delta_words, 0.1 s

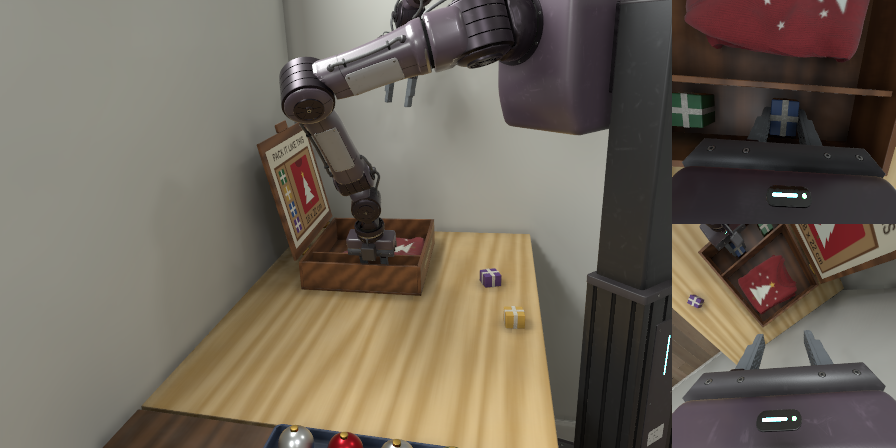R 151 183 1461, -17 98 4, -69 -15 71, 56. L 56 572 1231, 7 96 27, 96 0 -27, 36. Base. Camera 604, -3 33 94, 100 8 0

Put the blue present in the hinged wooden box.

R right 0 L down 1 close 2 B500500500
